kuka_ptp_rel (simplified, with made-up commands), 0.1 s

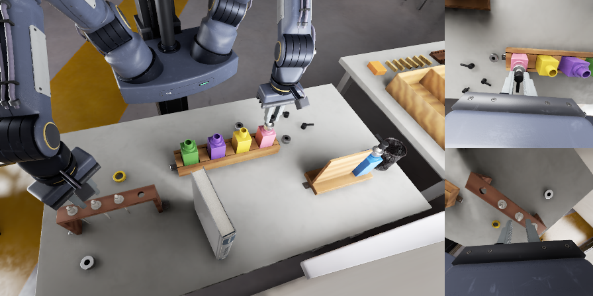R joints 1 35 -23 81 -7 59 -49, 514 -374 168, 0 0 -100, 55 -83 0, 28. L joints -16 34 -8 99 -20 52 12, 474 154 158, 0 0 -100, -18 -98 0, 18. Torso joints 540. Base. Camera 826 -215 693, -48 28 -83, 44 90 5

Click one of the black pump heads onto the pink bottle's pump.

L: GRIP(29.4)
